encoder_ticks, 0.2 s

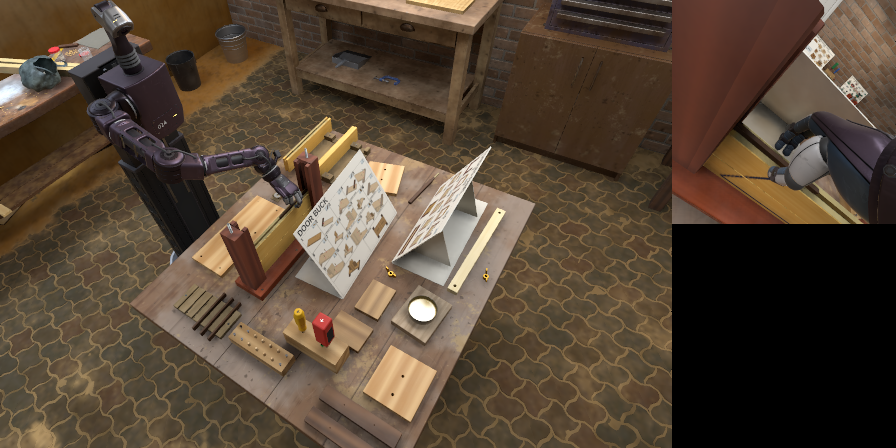R joints 81 10 -100 71 46 -62 77, 622 32 175, 4 -1 -100, 100 0 4, 22, tips 12 22 104, 20 56 105, 5 57 105, -8 34 53, -18 33 48. Torso joints 741. Base. Camera 1366 -658 1232, -41 50 -77, 83 56 -8
2972,2164,910,2857,2571,1338,2919,22,12,22,104,20,56,105,5,57,105,-8,34,53,-18,33,48,741,0,0,2048

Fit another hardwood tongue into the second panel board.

2973,2163,911,2856,2572,1338,2918,21,12,22,104,20,57,105,5,57,105,-8,34,54,-17,33,49,741,0,0,2048
